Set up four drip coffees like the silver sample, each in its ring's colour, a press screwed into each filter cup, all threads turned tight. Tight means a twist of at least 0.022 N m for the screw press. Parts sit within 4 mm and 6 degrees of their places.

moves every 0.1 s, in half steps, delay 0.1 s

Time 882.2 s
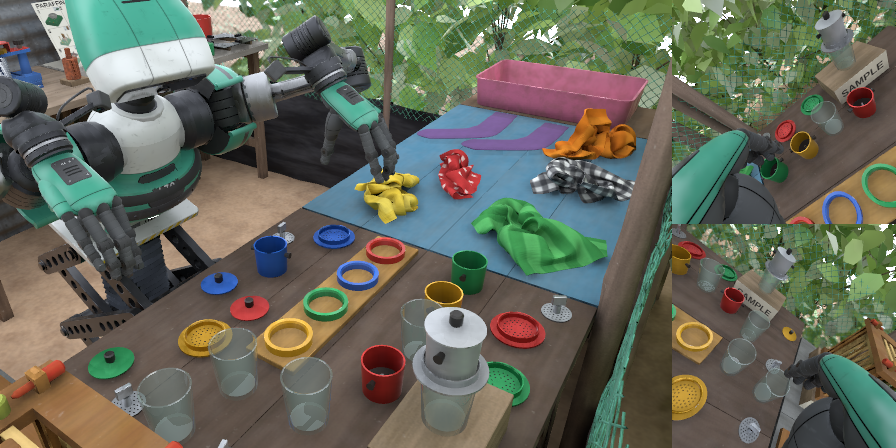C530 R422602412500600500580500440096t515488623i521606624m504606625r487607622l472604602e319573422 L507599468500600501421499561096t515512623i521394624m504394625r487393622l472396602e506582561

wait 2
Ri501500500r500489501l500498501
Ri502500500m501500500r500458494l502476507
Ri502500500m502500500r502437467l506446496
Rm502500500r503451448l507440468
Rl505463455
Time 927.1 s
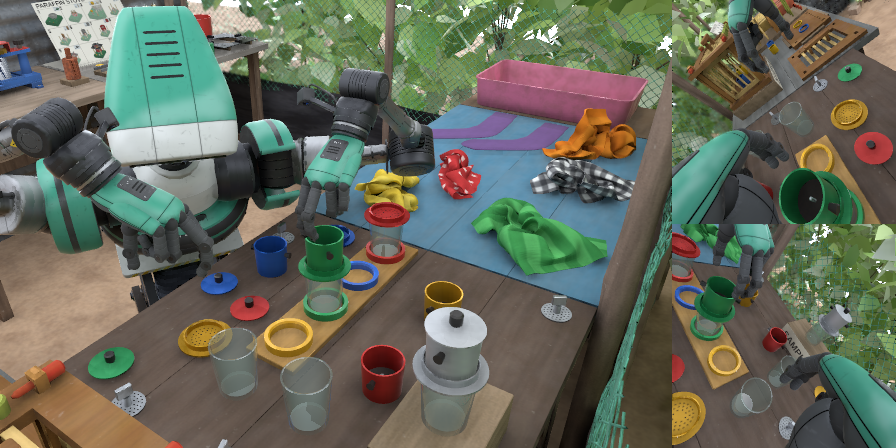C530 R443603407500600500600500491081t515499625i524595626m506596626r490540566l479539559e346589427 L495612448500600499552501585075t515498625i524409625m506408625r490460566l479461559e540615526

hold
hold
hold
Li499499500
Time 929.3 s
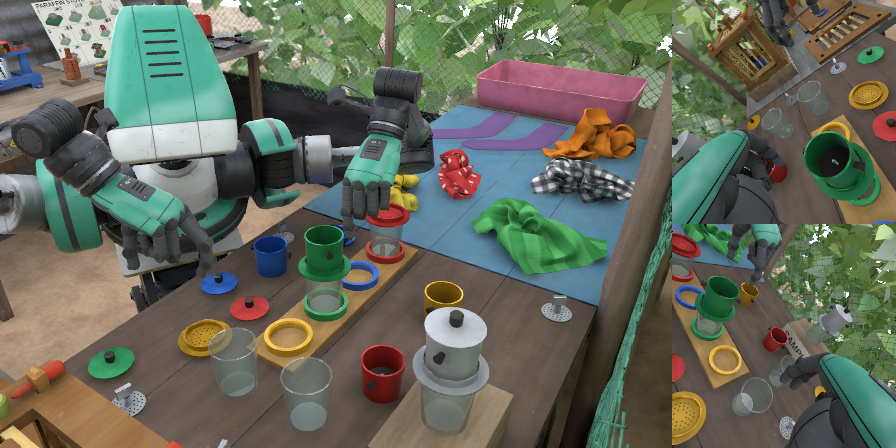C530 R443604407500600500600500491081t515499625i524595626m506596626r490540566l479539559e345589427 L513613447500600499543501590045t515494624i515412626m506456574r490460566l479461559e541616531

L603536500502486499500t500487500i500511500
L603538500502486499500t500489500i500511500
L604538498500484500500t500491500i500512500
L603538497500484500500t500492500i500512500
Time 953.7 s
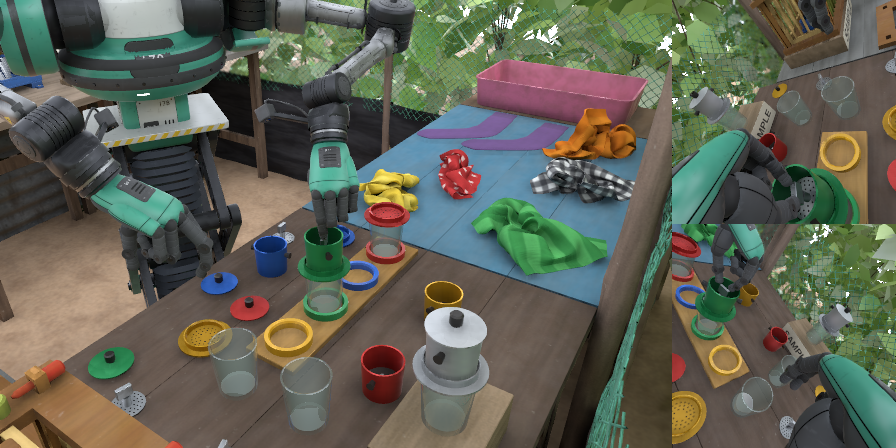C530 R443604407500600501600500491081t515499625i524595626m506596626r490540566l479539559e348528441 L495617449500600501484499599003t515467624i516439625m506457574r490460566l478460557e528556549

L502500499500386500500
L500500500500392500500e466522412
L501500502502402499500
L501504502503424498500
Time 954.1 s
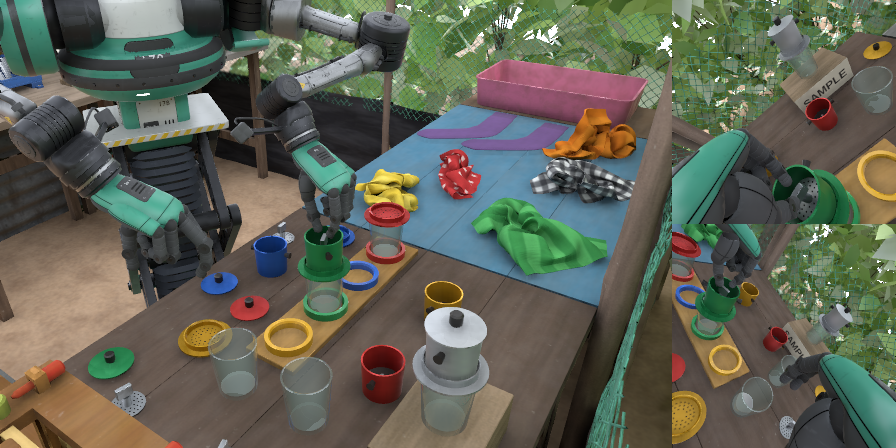C530 R443604407500600501600500491081t515499625i524595626m506596626r490540566l479539559e348528441 L495617448499600500418499557003t515467624i516439625m506457574r490460566l478460559e523561534

L499518503503452498500t500499500
L499522503502474499500t500495500i500505500
L499520503
L500512500t500495500i501505500
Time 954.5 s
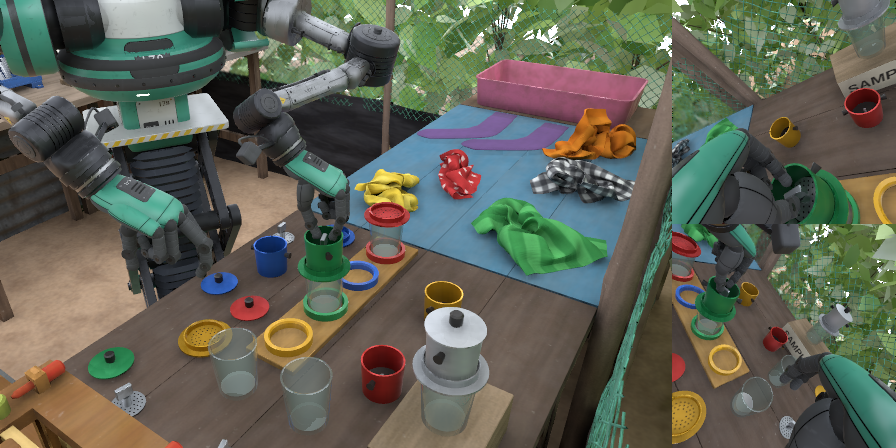C530 R443604407500600501600500491081t515499625i524595626m506596626r490540566l479539559e348528441 L495619449500600500402500520002t515465624i516440626m506457574r490460566l478460559e518565525

L500506500t500499500i500502500
Lt501494498i501506498
Lt501490496i501510496m500500497r500500497l501500498
Lt501487495i502512495
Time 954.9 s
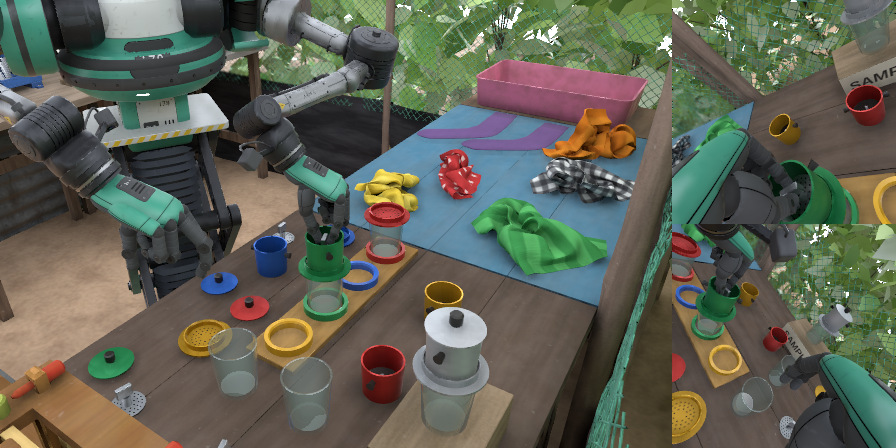C530 R443604407500600501600500491081t515499625i524595626m506596626r490540566l479539559e348528441 L495621449500600500402500519000t515463624i516444626m506457573r490460565l478460559e517566524

Lm500500497r500500497l501499497
L500500500500506500500m500500497r500500497
L500500500500526500500m500500497r500500497l500500498
L502502499500552500500m500500497r500500497l500500498
L503504501500578500500
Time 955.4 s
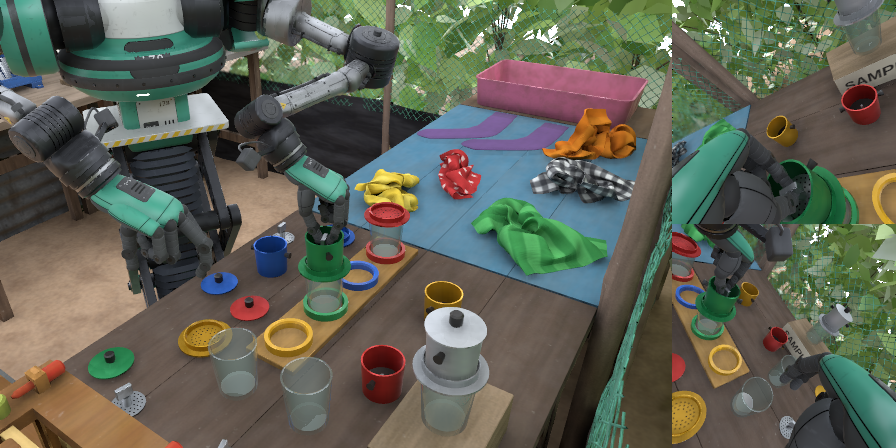C530 R443604407500600501600500491081t515499625i524595626m506596626r490540566l479539559e348528441 L495621448500600501404500527000t515462624i516444625m506457569r490460561l479460555e518565526

L503504501500594500500t502488496m500500497r500499497l500499498
L502502499501602502500
L502502499501604502500
L500504500500604500500m500499498r500499498l500499498
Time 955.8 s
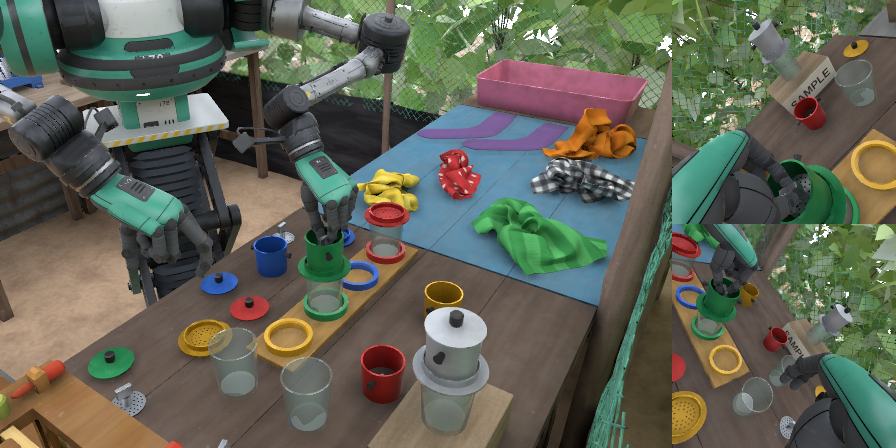C530 R443604407500600501600500491081t515499625i524595626m506596626r490540566l479539559e348528441 L495621448500600501440499580000t515462624i516444625m506457566r490459558l478459553e525561540

L500504500500602500500
L500504500501602502500
L500504500502604503500m500499498r499498499
L502504499499604503500
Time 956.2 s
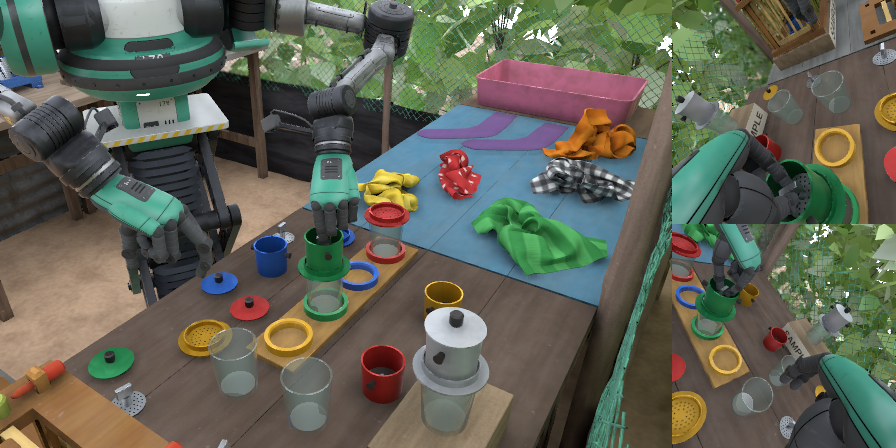C530 R443604407500600501600500491081t515499625i524595626m506596626r490540566l479539559e348528441 L495621448501600502512498599000t515462624i516444625m506455564r490459556l478458551e528557549

L501504497499604503500
L499504498501604502500
L496504498501604502500
L496504498502604503500
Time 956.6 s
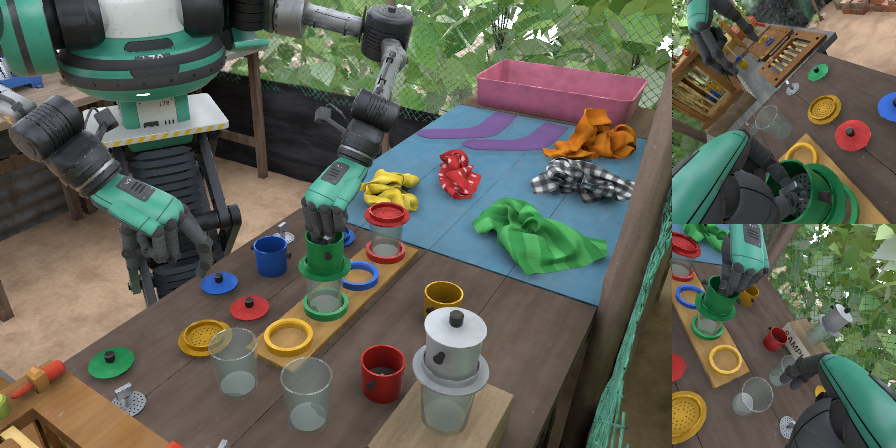C530 R443604407500600501600500491081t515499625i524595626m506596626r490540566l479539559e348528441 L496621448502600501577498564000t515462624i516444625m507455562r490457556l478458551e526560542

L496504501502604503500
L496504501501602502500
L496504501501574502500
L498504501503534501500
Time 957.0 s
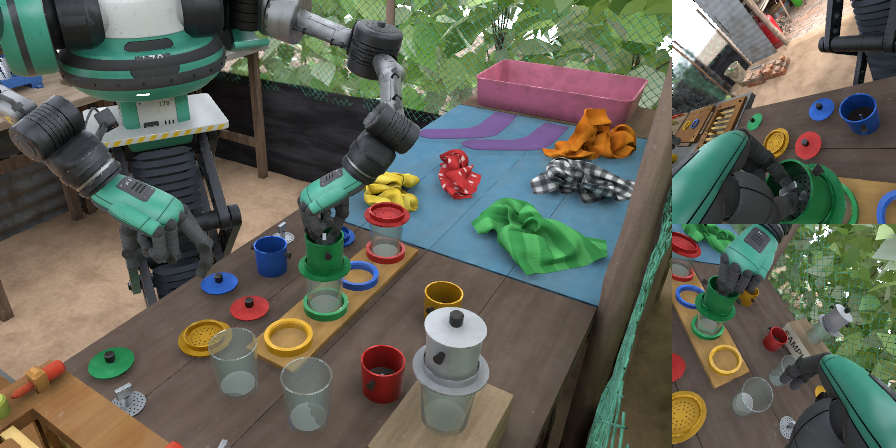C530 R443604407500600501600500491081t515499625i524595626m506596626r490540566l479539559e348528441 L495621447500600499600500494000t515462624i516444625m507455562r490457556l478458551e518563524

L499504503
hold
Lt501489497i502510497
Lt501495499i501505499
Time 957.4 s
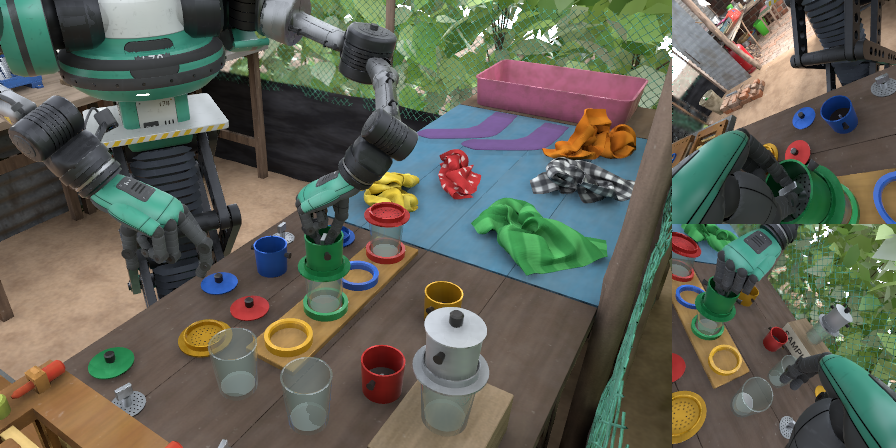C530 R443604407500600501600500491081t515499625i524595626m506596626r490540566l479539559e348528441 L495621447500600500598500479000t515462624i516444625m507455562r490457556l478458551e516563520

L498502501t500501500i500500499
L498500501i499499500
L500498500t500501500i499498500
L500490500500482500500t501502500i500498500
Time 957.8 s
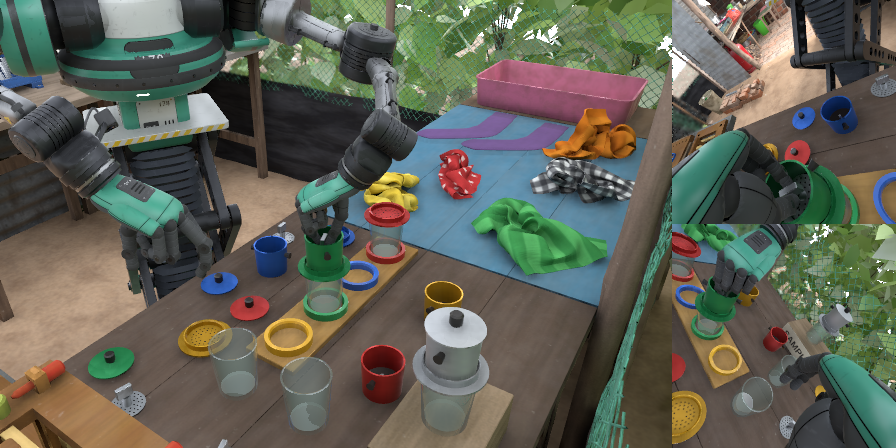C530 R443604407500600501600500491081t515499625i524595626m506596626r490540566l479539559e348528441 L495621447500600500598500479000t515464624i516443625m507455562r490457556l478458551e516563520

L498478501500456500500e527490542
L501476504500426500500e542488571
L502482503500404500500t500501500i500499500m500501504r500502504l501502502e545488590
L502490503500394500500i499498500m500500505l500501503e540486593
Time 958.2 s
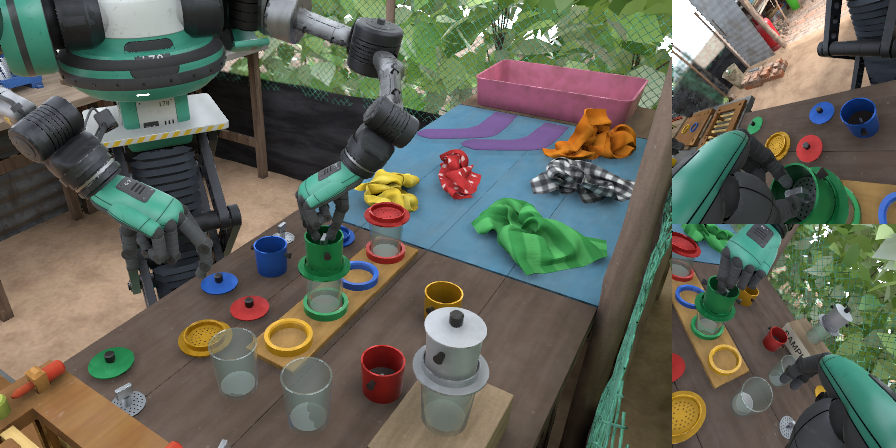C530 R443604406500600501600500491081t515499625i524595626m506596626r490540566l479539559e348528441 L495618447501600501600499510003t516466624i516442625m507455562r490457556l478458551e521561528

L499494503498392501500m500502508r500502507l501502505e531482587
L498496501497398499500m500500504l500501504
L498498501497408499500t499501500m500499503r500500502
L498500501498414501500m500500502r500500502l500500502
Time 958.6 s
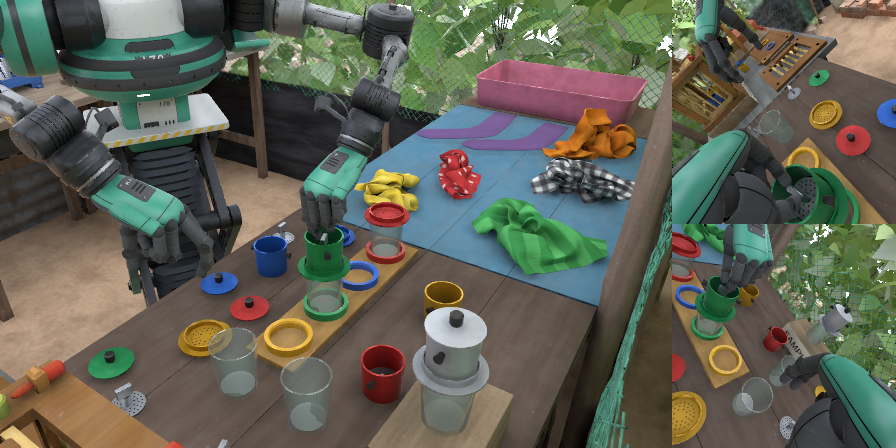C530 R443604407500600501600500491081t515499625i524595626m506596626r490540566l479539559e348528441 L495617448501600501564498577003t516466624i516439625m507456570r490460562l478460556e527557546

L500500500500416500500m500500502r500500502
L500500500500414500500m499500502l501500502
L503498501497408499500m499500502r500500502
L502498499497398499500m500500502
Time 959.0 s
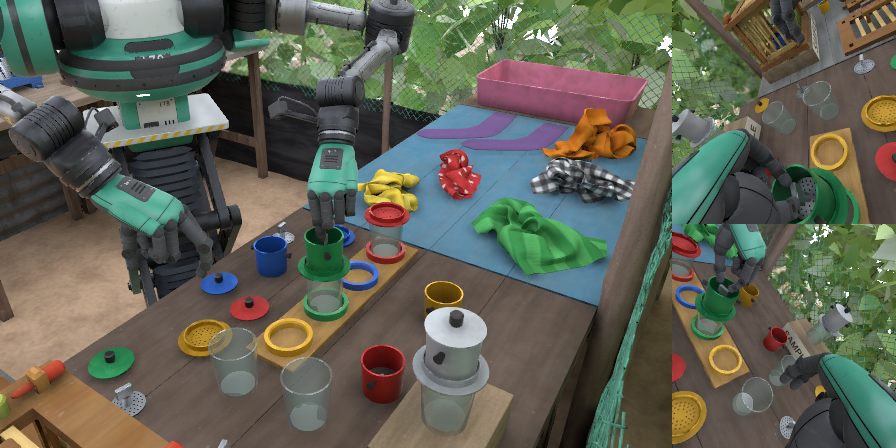C530 R443604407500600501600500491081t515499625i524595626m506596626r490540566l479539559e348528441 L495617448500600502507498600004t515467624i516439625m506456572r490460565l478460558e528556550

L502498499500390500500l500501501
L500498500500386500500m500501501
L501500502499390498500
L501500502501400497500e462524417
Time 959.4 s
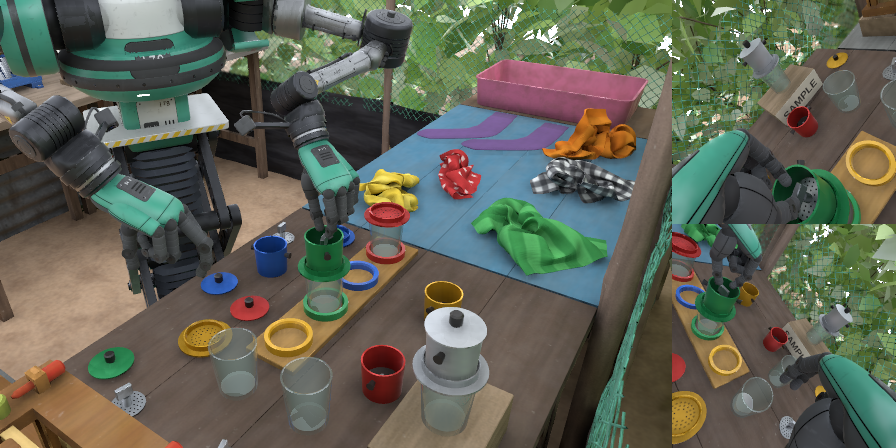C530 R443604407500600501600500491081t515499625i524595626m506596626r490540566l479539559e348528441 L495617448499600500435499576004t515467624i516439625m506456574r490460566l478461560e525562540

L499506503502416499500
L499514503503444501500
L499522503504468499500t500496500i500503500
L500520500502486499500t500495500i500504500
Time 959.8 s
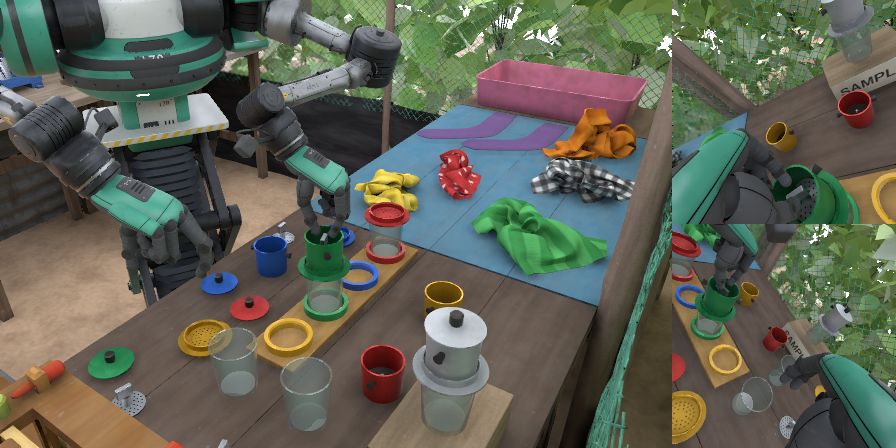C530 R443604407500600501600500491081t515499625i524595626m506596626r490540566l479539559e348528441 L495618449500600500403500526004t515467624i516440625m506457574r490460566l478461560e518567527

L500516500t500495500
Lt500495500i500504500
Lt500499500i500501500
Lt501494498i501505498m500500499r500500499l501500499
